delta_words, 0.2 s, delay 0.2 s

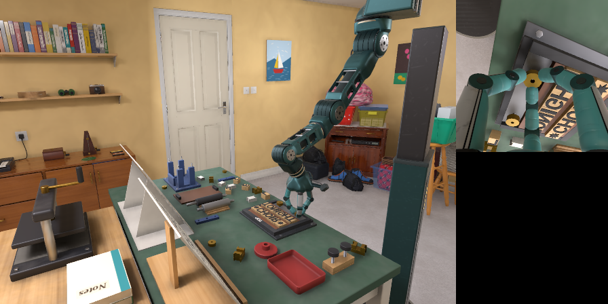R 246 489 942, -1 100 2, -93 0 -36, 19, tips 0 -18 152, 16 9 151, -15 9 151. Base. Camera 526, -1 26 97, 100 3 0

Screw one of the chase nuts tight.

R near 3 tipnear 1 cw 50 close 15t500511495i487492493m512493494 B500500500
